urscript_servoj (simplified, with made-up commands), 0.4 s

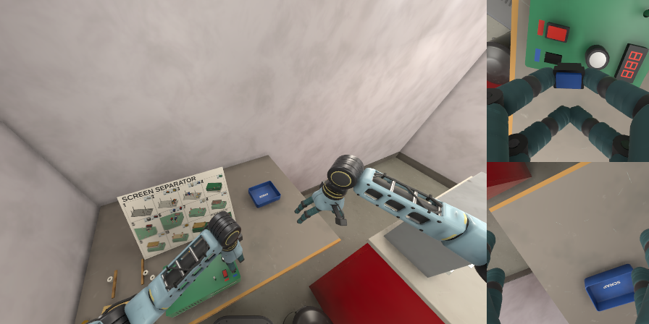R joints 47 61 -56 116 71 -94 -42, 418 -259 267, 0 0 -100, 0 100 0, 112, tips 19 -66 131, 19 66 131, -19 66 131, -19 -66 131. L joints 7 11 -44 110 15 -106 -96, 326 40 141, -2 -4 -100, 81 58 -3, 18, tips 19 18 130, 19 -16 131, -19 -3 129, -19 7 130. Torso joints 930. Base. Head 0 43. Camera 136 -2 785, 73 0 -68, 0 -100 0
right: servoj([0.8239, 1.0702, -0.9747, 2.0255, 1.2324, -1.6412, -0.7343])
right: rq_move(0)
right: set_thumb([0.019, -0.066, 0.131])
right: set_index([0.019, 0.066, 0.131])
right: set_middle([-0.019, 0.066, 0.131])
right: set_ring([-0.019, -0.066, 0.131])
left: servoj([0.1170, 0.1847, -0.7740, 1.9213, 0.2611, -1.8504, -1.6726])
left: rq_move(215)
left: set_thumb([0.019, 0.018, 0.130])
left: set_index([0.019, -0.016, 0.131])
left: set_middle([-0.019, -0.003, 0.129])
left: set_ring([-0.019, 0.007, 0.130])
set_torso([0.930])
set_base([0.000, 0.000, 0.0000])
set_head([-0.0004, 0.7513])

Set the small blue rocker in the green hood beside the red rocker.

right: servoj([0.8238, 1.0703, -0.9743, 2.0246, 1.2334, -1.6406, -0.7353])
left: servoj([0.1722, 0.2060, -0.8967, 1.8920, 0.3156, -1.8100, -1.7475])
left: rq_move(249)
left: set_thumb([0.019, 0.001, 0.124])
left: set_index([0.019, 0.009, 0.119])
left: set_middle([-0.019, 0.017, 0.116])
left: set_ring([-0.019, -0.014, 0.118])
set_base([0.000, 0.000, -0.0002])
